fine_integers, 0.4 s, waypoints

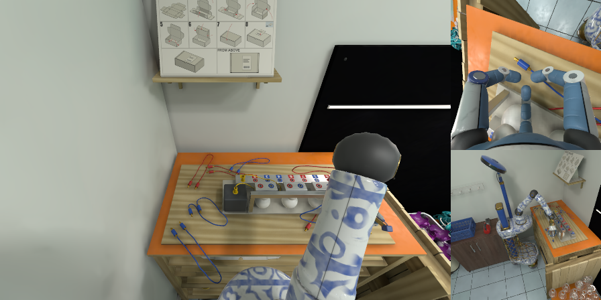R 375 -386 924, -10 -41 -91, 20 89 -42, 20, tips 0 -18 133, 16 9 133, -16 9 133. Base. Head 0 40. Camera 26 151 1606, 76 0 -65, 0 -100 0
37503,-38591,92407,-3307,-30001,6592,1980,0,-1759,13310,1559,858,13287,-1568,945,13287,0,0,0,17,7005

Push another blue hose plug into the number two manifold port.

37413,-38642,89660,-3321,-30037,6622,1989,0,-1753,13310,1634,906,13289,-1554,931,13279,1,-1,-2,20,7070
